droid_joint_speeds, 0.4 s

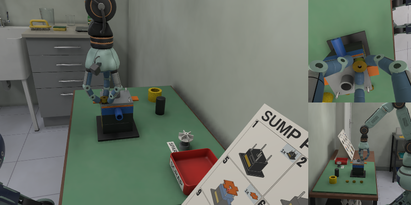R joints 0 6 123 1 42 -135, 360 3 147, 0 1 -100, -71 70 1, 25, tips 0 -21 146, 18 10 146, -18 10 147. Torso joints 235. Base. Camera 331 -611 435, 26 86 -45, 96 -26 6

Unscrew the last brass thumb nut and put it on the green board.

[-0.01, -0.01, -0.01, -0.02, 0.02, 2.16, 0.81, 0.000, -0.001, 0.002, 0.001, 0.003, 0.001, -0.002, 0.003, 0.000, 0.000, 0.000, 0.000, 0.000]
